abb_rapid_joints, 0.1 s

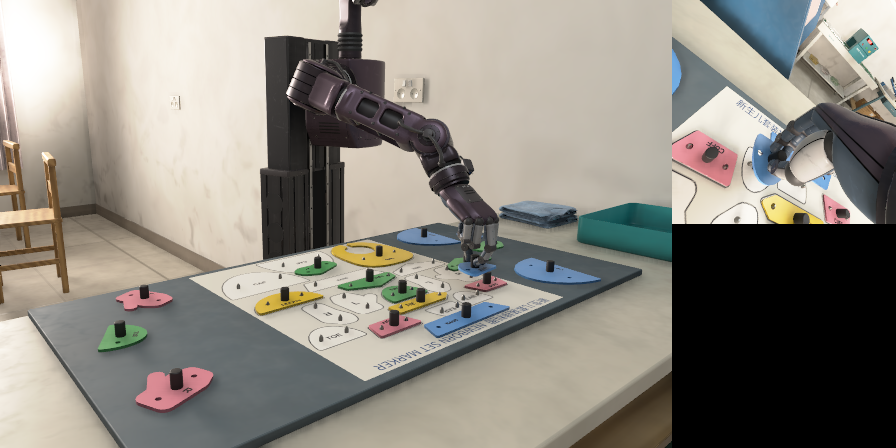R joints 94 58 -117 67 76 -37 42, 599 -435 78, 0 0 -100, 94 -34 0, 8, tips 13 27 104, 20 46 105, 5 48 105, -9 35 51, -18 34 46. Torso joints 637. Base. Camera 923 -1258 333, -57 79 -23, 81 59 0
MoveAbsJ [93.8,58.0,-117.4,66.9,76.1,-37.5,42.1], vmax, fine, tool0;
g_MoveTo 7.5;
Set_thumb [12.7,27.1,104.1];
Set_index [20.4,46.2,105.5];
Set_middle [5.4,48.2,105.2];
Set_ring [-8.7,34.8,50.5];
Set_little [-18.3,34.1,45.9];
Set_torso [636.6];
Set_base [0.0,0.0,0.0];

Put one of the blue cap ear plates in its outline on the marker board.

MoveAbsJ [92.8,57.5,-117.6,66.2,75.1,-36.9,43.5], vmax, fine, tool0;
g_MoveTo 0.0;
Set_thumb [13.0,31.2,103.0];
Set_index [19.6,44.7,104.6];
Set_middle [5.2,45.5,103.9];
Set_ring [-8.9,34.1,51.2];
Set_little [-17.9,34.1,45.8];
Set_base [0.0,0.1,0.0];
